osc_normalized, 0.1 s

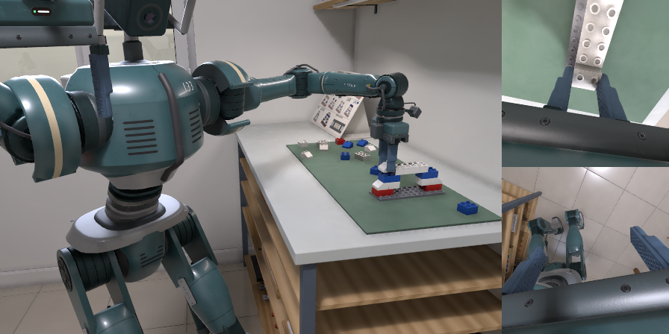R 314 -273 1194, 0 0 -100, 0 -100 0, 110. L 341 530 937, 0 2 -100, 81 -58 -1, 31. Base. Camera 778 -429 1266, -67 68 -31, 72 69 -4

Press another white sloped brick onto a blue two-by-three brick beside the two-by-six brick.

[0.000, 0.000, 0.000, 0.000, 0.000, 0.000, -1.00, 0.000, 0.004, -0.023, 0.000, 0.000, 0.007, 0.99, 0.000, 0.000, 0.000]
